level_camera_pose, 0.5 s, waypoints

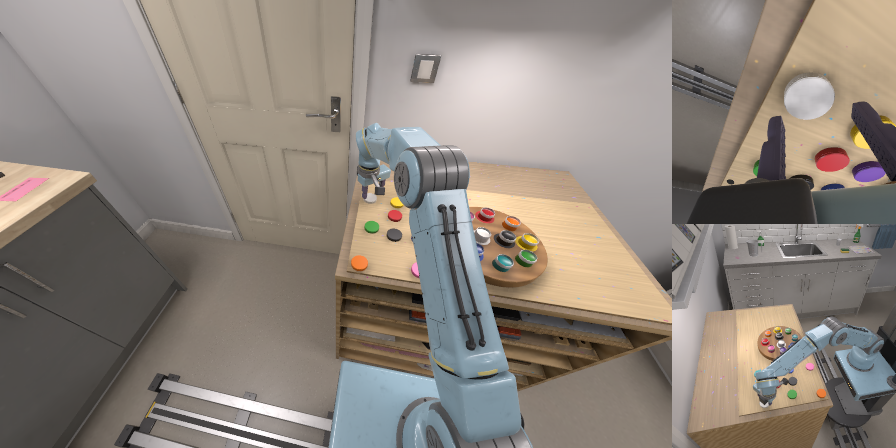R 102 535 642, 0 100 -1, 87 0 49, 57. Base. Camera 583, 0 73 69, 100 0 0
R526634411500600499587500549057 B500500500

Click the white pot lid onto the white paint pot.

R525639412501600500587500549057
